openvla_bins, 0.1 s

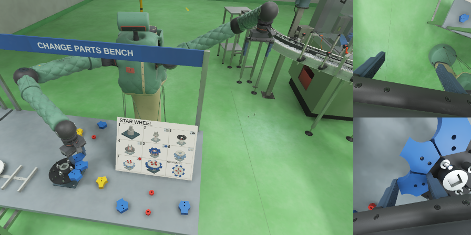R -516 213 1076, -3 75 66, -51 55 -66, 57. L 429 -347 1108, -3 75 66, -100 -6 2, 110. Base. Camera 970, 3 -75 -66

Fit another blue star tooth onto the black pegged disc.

128 128 128 128 128 128 159 128 128 128 128 128 128 255 128 128 128
